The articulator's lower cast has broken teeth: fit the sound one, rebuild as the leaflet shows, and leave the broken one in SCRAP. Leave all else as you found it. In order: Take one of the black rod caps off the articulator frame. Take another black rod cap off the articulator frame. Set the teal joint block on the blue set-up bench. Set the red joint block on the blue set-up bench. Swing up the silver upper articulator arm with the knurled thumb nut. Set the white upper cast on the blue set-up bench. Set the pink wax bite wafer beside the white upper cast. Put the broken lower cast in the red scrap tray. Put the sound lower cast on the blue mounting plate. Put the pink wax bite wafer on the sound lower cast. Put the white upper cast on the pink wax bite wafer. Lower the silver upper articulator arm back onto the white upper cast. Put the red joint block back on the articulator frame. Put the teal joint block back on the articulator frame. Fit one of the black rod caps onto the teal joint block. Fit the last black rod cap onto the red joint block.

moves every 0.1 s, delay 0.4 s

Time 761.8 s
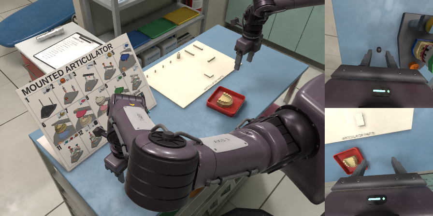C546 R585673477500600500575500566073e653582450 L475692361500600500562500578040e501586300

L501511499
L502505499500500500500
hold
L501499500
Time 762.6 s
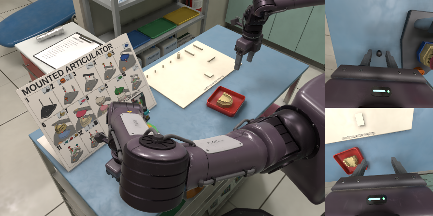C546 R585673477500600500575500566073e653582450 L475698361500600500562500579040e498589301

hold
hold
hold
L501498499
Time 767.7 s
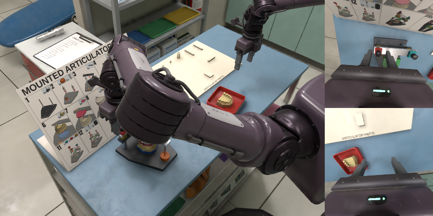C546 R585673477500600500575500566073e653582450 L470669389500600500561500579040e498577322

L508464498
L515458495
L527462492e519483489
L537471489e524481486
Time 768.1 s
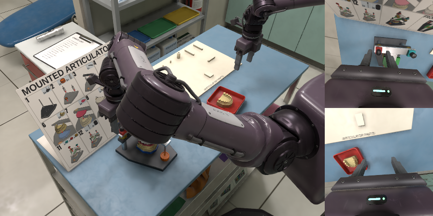C546 R585673477500600500575500566073e653582450 L470664389500600500561500579040e499575321

L538479489e521486486
L533483490e514493488
L523487493
L514490496
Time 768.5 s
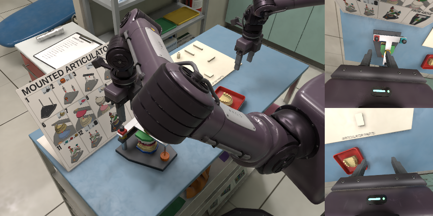C546 R585673477500600500575500566073e653582450 L481648386500600500561500579040e508568314

L508494498
hold
hold
hold
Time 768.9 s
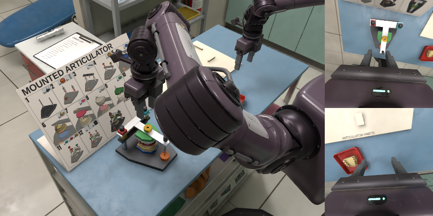C546 R585673477500600500575500566073e653582450 L491642382500600500561500579040e513566309

hold
hold
hold
hold
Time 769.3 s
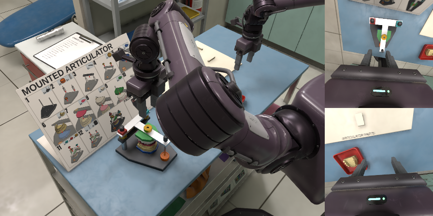C546 R585673477500600500575500566073e653582450 L492642382500600500561500579040e513566309

hold
hold
hold
hold
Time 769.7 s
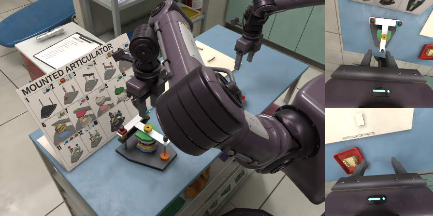C546 R585673477500600500575500566073e653582450 L492642382500600500561500579040e513566309

done
